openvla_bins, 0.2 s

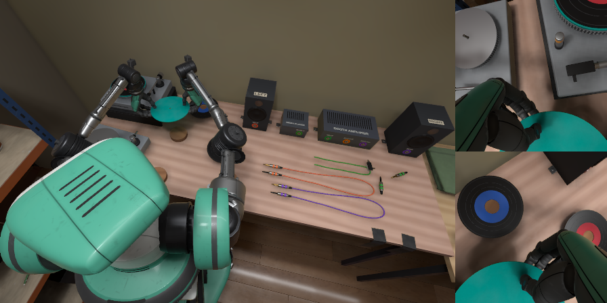R -193 -220 1022, -61 41 68, 79 25 56, 6, tips 17 39 122, 21 62 126, 4 58 124, -12 57 121, -27 59 109. L -346 -202 1006, 54 28 80, 81 -42 -40, 6, tips 16 -39 122, 21 -61 126, 4 -59 124, -13 -57 122, -28 -57 110. Base. Camera 913, 1 -55 -84

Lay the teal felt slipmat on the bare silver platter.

128 126 126 128 127 126 0 127 124 129 128 131 129 128 128 128 128 128 128 128 128 128 127 126 126 127 127 127 0 128 129 129 128 127 128 128 127 128 128 128 128 128 128 128 128 128 128
